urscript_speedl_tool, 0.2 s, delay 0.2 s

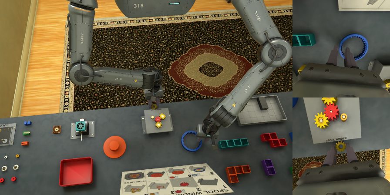R 58 1099 515, 5 95 -32, -99 0 -16, 32. L 300 1090 323, -1 100 -9, -100 0 8, 24. Base. Camera 1942, 1 89 45, 100 -1 0

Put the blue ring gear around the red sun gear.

speedl(in_tool([0.093, 0.030, -0.081, 0.15, 0.01, -0.42]), a=5) # right
rq_move(196) # right
speedl(in_tool([0.000, 0.000, 0.000, 0.00, 0.00, 0.00]), a=5) # left
rq_move(191) # left
set_base([0.000, 0.000, 0.00])
